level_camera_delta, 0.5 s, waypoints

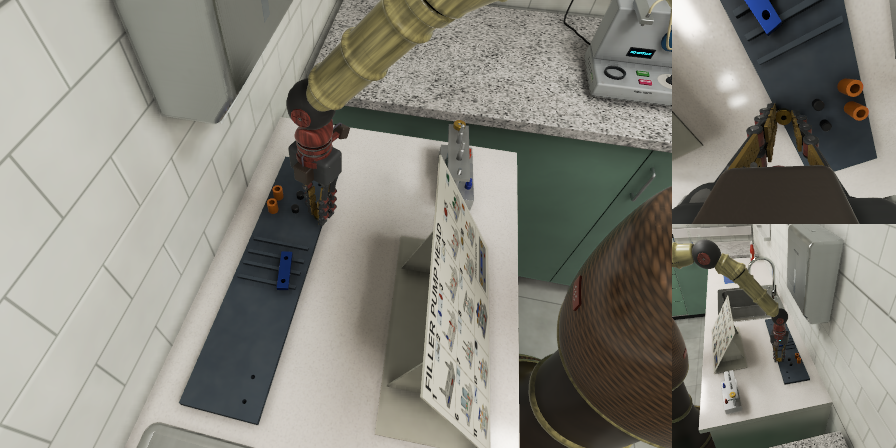R -45 738 581, 0 100 -1, -81 0 58, 24. Base. Camera 779, -1 81 59, 100 1 0

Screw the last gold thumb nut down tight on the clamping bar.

R631428523500436501494
